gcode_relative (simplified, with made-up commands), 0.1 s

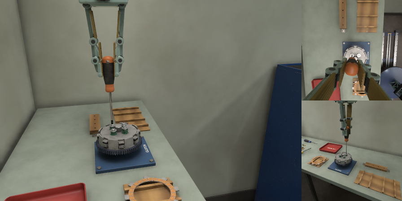R 825 -20 269, 0 0 -100, -85 -53 0, 31. Base. Camera 429 524 395, 42 -85 -32, -90 -44 0

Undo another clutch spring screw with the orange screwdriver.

G91 G1 X0.3 Y0.8 Z-0.4 A0.0 B0.0 C8.5 S21.4
